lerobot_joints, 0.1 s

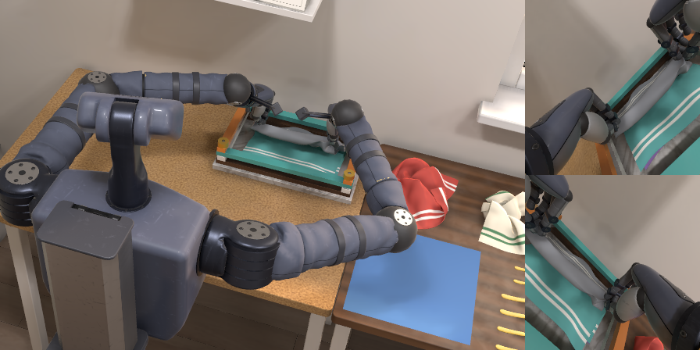R joints 73 52 -66 90 -121 59 -154, 671 -277 877, 15 0 -99, 96 22 15, 0, tips 15 32 123, 21 45 124, 5 43 124, -13 47 122, -28 49 110. L joints 91 4 -92 71 50 -64 62, 668 -89 877, 16 0 -99, -96 24 -15, 0, tips 14 -40 122, 21 -46 124, 2 -46 125, -13 -47 122, -28 -49 110. Torso joints 560. Base. Camera -839 -427 2144, 71 15 -69, 28 -96 8
{"right_j1.pos": 73.1, "right_j2.pos": 51.8, "right_j3.pos": -66.2, "right_j4.pos": 89.8, "right_j5.pos": -120.9, "right_j6.pos": 58.8, "right_j7.pos": -154.3, "right_grip.pos": 0, "right_thumb_x.pos": 14.6, "right_thumb_y.pos": 32.3, "right_thumb_z.pos": 122.7, "right_index_x.pos": 21.4, "right_index_y.pos": 44.5, "right_index_z.pos": 123.7, "right_middle_x.pos": 5.4, "right_middle_y.pos": 43.3, "right_middle_z.pos": 123.6, "right_ring_x.pos": -12.6, "right_ring_y.pos": 47.0, "right_ring_z.pos": 121.9, "right_little_x.pos": -27.6, "right_little_y.pos": 48.5, "right_little_z.pos": 109.5, "left_j1.pos": 90.7, "left_j2.pos": 4.1, "left_j3.pos": -92.0, "left_j4.pos": 71.2, "left_j5.pos": 50.5, "left_j6.pos": -64.4, "left_j7.pos": 62.4, "left_grip.pos": 0, "left_thumb_x.pos": 14.1, "left_thumb_y.pos": -40.2, "left_thumb_z.pos": 121.5, "left_index_x.pos": 20.6, "left_index_y.pos": -46.0, "left_index_z.pos": 124.2, "left_middle_x.pos": 2.5, "left_middle_y.pos": -46.0, "left_middle_z.pos": 125.1, "left_ring_x.pos": -12.9, "left_ring_y.pos": -47.4, "left_ring_z.pos": 121.6, "left_little_x.pos": -28.0, "left_little_y.pos": -48.7, "left_little_z.pos": 109.5, "t1.pos": 559.5, "forward.pos": 0.0, "left.pos": 0.0, "turn_left.pos": 0.0}

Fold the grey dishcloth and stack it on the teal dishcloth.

{"right_j1.pos": 73.0, "right_j2.pos": 52.3, "right_j3.pos": -66.5, "right_j4.pos": 90.7, "right_j5.pos": -119.4, "right_j6.pos": 60.8, "right_j7.pos": -154.2, "right_grip.pos": 0, "right_thumb_x.pos": 18.5, "right_thumb_y.pos": 59.5, "right_thumb_z.pos": 110.8, "right_index_x.pos": 18.1, "right_index_y.pos": 29.1, "right_index_z.pos": 116.0, "right_middle_x.pos": 5.0, "right_middle_y.pos": 37.6, "right_middle_z.pos": 119.4, "right_ring_x.pos": -12.6, "right_ring_y.pos": 47.4, "right_ring_z.pos": 121.6, "right_little_x.pos": -27.6, "right_little_y.pos": 48.5, "right_little_z.pos": 109.5, "left_j1.pos": 90.1, "left_j2.pos": 4.5, "left_j3.pos": -91.5, "left_j4.pos": 72.2, "left_j5.pos": 52.2, "left_j6.pos": -65.7, "left_j7.pos": 62.1, "left_grip.pos": 0, "left_thumb_x.pos": 19.2, "left_thumb_y.pos": -64.0, "left_thumb_z.pos": 109.6, "left_index_x.pos": 18.9, "left_index_y.pos": -29.1, "left_index_z.pos": 115.7, "left_middle_x.pos": 5.4, "left_middle_y.pos": -37.7, "left_middle_z.pos": 120.1, "left_ring_x.pos": -12.9, "left_ring_y.pos": -47.3, "left_ring_z.pos": 121.6, "left_little_x.pos": -27.9, "left_little_y.pos": -48.7, "left_little_z.pos": 109.5, "t1.pos": 559.5, "forward.pos": -0.1, "left.pos": 0.0, "turn_left.pos": 0.0}
